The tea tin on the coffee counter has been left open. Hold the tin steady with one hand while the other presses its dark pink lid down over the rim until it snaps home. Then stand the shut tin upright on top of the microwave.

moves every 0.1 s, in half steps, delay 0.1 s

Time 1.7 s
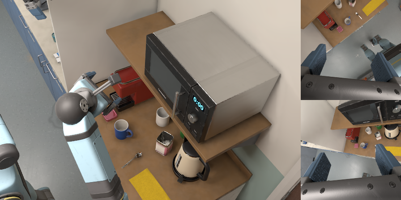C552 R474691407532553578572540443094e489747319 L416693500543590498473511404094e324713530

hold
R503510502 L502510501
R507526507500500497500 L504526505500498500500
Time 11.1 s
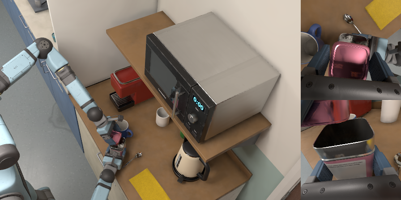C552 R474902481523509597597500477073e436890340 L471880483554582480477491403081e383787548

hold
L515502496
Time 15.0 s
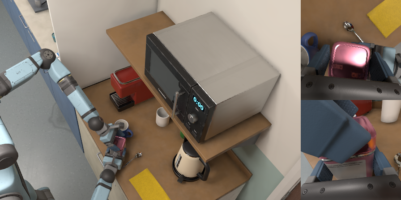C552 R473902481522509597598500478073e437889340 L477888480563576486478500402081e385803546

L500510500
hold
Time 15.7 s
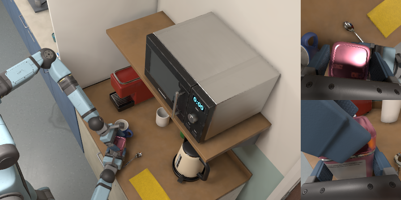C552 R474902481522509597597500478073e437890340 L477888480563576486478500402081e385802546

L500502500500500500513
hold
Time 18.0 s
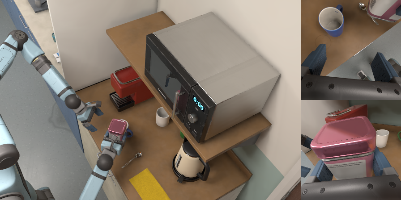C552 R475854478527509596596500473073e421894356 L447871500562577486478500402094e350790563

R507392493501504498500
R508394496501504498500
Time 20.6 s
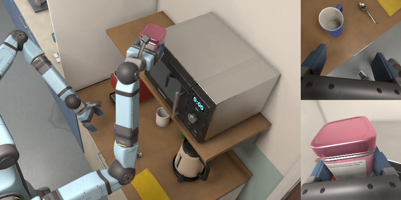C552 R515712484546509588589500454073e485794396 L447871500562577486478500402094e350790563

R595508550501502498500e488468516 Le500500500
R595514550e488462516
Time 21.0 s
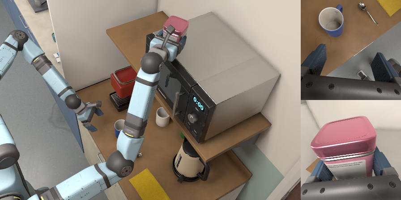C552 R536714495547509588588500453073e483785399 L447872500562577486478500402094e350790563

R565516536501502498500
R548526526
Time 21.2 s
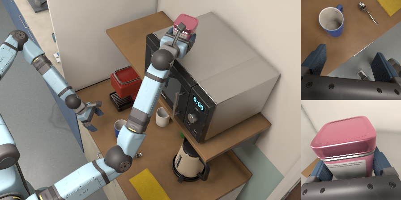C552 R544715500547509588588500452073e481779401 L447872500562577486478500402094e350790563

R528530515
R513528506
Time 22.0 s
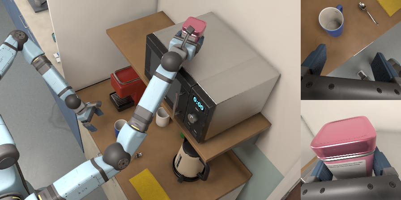C552 R550721503548509587588500452073e481781401 L447871500562577486478500402094e350790563

R500506500
R500508500
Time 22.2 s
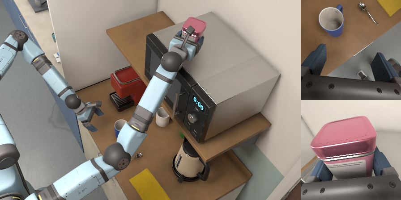C552 R550722503548509587588500452073e481782401 L447872500562577486478500402094e350790563

R500510500
R498508499
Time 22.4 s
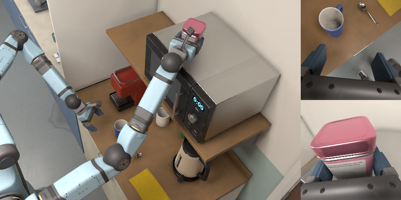C552 R550723503548509587588500452073e481783401 L447872500562577486478500402094e350790563

R498508499
R500512500
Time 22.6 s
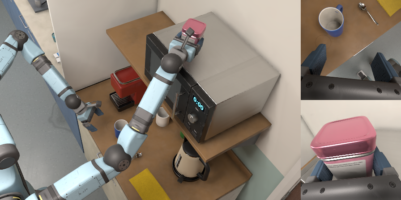C552 R549723503548508587588500452073e481784401 L447871500562577486478500402094e350790563

R502500501
hold
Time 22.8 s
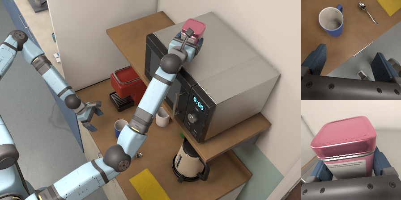C552 R549723503548509587588500452073e481783401 L447871500562577486478500402094e350790563

hold
hold
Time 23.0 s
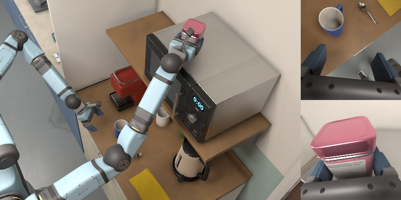C552 R550723503548509587588500452073e481783401 L447872500562577486478500402094e350790563

hold
hold
R500500500500500500521
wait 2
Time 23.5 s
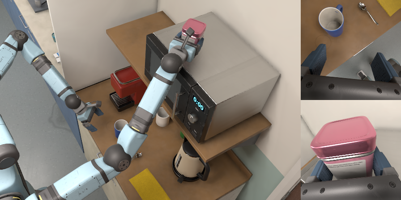C552 R550723503548509587588500452073e481783401 L447871500562577486478500402094e350790563

hold
hold
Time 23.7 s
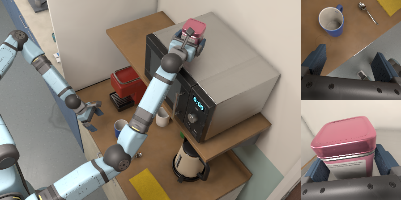C552 R550723503548509587588500452094e481783401 L447871500562577486478500402094e350790563

hold
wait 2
R496498492
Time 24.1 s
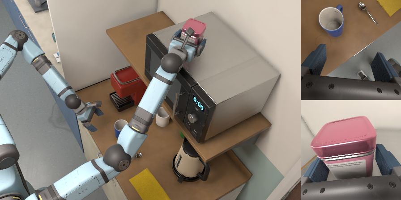C552 R550723503548509587588500452094e481783401 L447871500562577486478500402094e350790563

R488498479
R479496461
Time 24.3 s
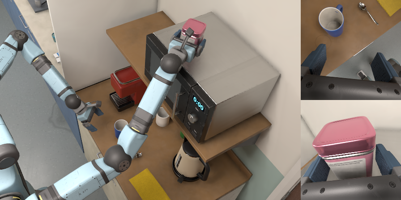C552 R548723501548509587588500452094e482785400 L447872500562577486478500402094e350790563

R470494442
R465492431
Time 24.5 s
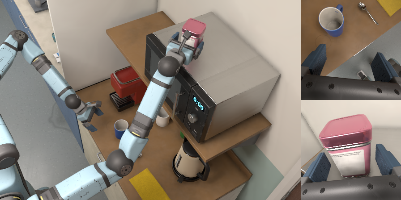C552 R545722495548509587588500452094e485790396 L447872500562577486478500402094e350790563

R461490431
R463490437e516534470
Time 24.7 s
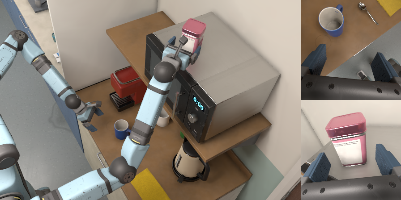C552 R541721487548509587588500452094e488795392 L447871500562577486478500402094e350790563

R469492447e512524479
R477492459e508516486
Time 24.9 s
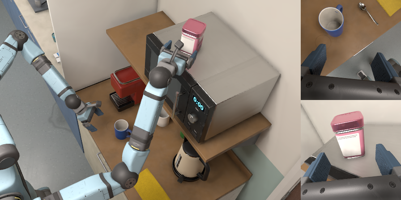C552 R537720481548509587588500452094e489798389 L447871500562577486478500402094e350790563

R485496472e506510487
R492496484
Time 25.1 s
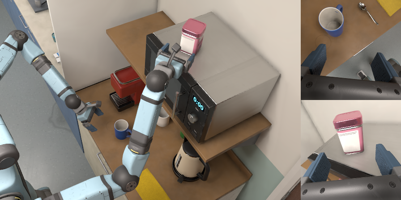C552 R536720477548509587588500452094e490800388 L447871500562577486478500402094e350790563

hold
hold
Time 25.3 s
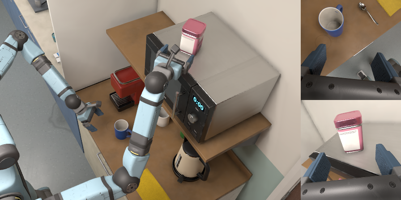C552 R535719476548509587588500452094e490800387 L447871500562577486478500402094e350790563

hold
hold
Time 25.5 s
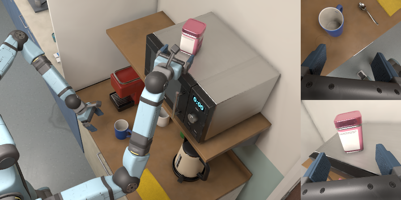C552 R535719477548509587588500452094e490800387 L447871500562577486478500402094e350790563

hold
hold
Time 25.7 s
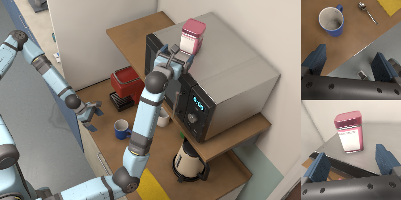C552 R535719477548509587588500452094e490800387 L447871500562577486478500402094e350790563

hold
hold
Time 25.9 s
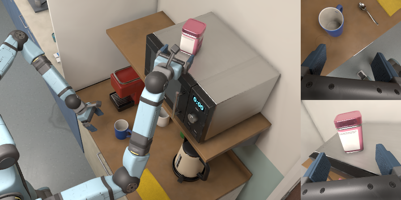C552 R535719477548509587588500452094e490800387 L447871500562577486478500402094e350790563

hold
hold
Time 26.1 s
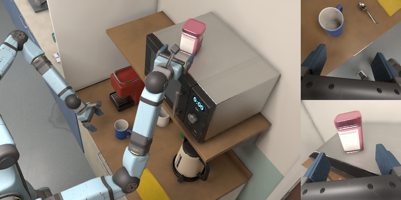C552 R535719477548509587588500452094e490800387 L447871500562577486478500402094e350790563

done
